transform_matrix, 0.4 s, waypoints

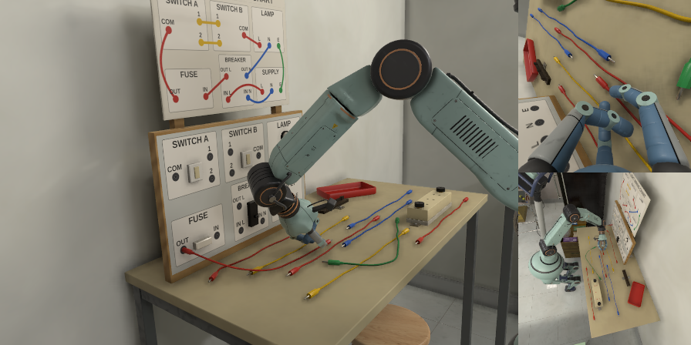R 462 -11 35, -3 -71 -71, 3 71 -71, 26, tips 0 29 102, 15 8 147, -15 9 147. Base. Camera -84 804 425, 65 -73 -21, -75 -66 -6
matrix: -0.999 0.031 -0.029 0.462 0.042 0.706 -0.707 -0.011 -0.001 -0.707 -0.707 0.035; gripper: 0.026; thumb: 0.000 0.029 0.102; index: 0.015 0.008 0.147; middle: -0.015 0.009 0.147
base: 0.000 0.000 0.000

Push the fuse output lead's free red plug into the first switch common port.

matrix: -0.999 0.035 -0.032 0.461 0.048 0.706 -0.707 -0.028 -0.002 -0.708 -0.706 0.015; middle: -0.015 0.009 0.146
